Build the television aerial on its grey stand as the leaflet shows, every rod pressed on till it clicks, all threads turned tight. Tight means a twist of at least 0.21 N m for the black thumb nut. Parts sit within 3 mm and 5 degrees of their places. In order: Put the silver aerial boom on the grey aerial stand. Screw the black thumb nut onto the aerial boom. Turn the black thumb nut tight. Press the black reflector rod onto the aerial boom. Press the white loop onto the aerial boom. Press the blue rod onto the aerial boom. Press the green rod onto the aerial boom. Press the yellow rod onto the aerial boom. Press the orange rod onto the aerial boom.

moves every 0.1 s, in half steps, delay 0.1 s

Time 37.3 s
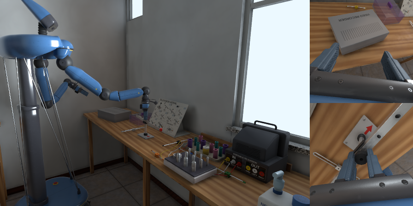C510 R479607641500600500494500400027e401554626 L320575765579557522527500404094e252585689

R500500500500550500500
R500500500500576500500
R500500500500598500500
R500500500500608500500
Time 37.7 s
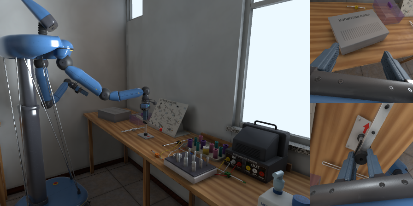C510 R479607641501600500460500408027e401554626 L320575765579557522527500404094e252585689

R500498500500608500500
R500498500500608500500
R500498500500608500500
R500498500501610498500
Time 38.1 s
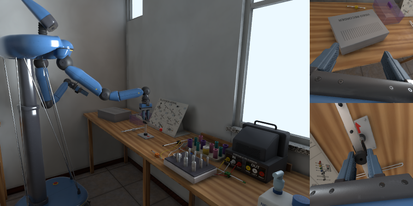C510 R479607641501600500406500467027e401554626 L320575765579557522527500404094e252585689

R500498500501610498500
R500498500503608500500
R500498500503610500500
R500498500500610500500
